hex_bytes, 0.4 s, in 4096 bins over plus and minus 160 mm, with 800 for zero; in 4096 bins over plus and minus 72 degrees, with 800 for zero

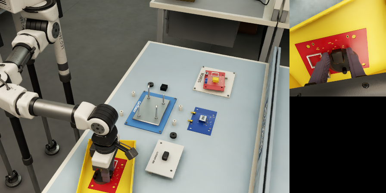R -105 818 629, 0 100 0, -24 0 -97, 34. Base. Camera 837, 0 63 77, 100 -1 0

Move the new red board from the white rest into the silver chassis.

8C16816CA800800800B20800800800
